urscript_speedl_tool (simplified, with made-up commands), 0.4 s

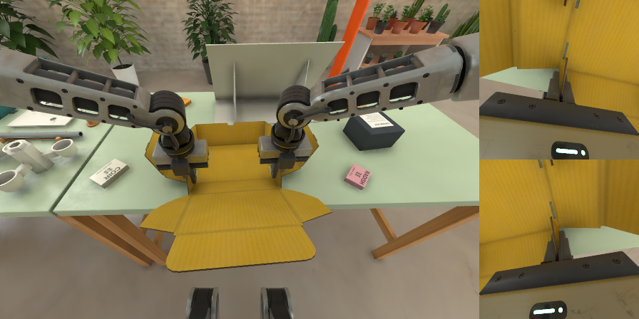R 100 386 299, 0 100 5, 100 0 8, 2. L -129 387 281, -1 100 5, 100 0 7, 2. Base. Head 0 48. Camera 427, 0 74 67, 100 0 0

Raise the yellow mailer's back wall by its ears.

right: speedl(in_tool([0.021, -0.001, -0.004, 0.02, -0.57, 0.00]), a=5)
right: rq_move(214)
left: speedl(in_tool([0.022, 0.000, -0.004, -0.02, -0.57, 0.00]), a=5)
left: rq_move(255)
set_base([0.000, 0.000, 0.000])
set_head([0.00, 0.00])
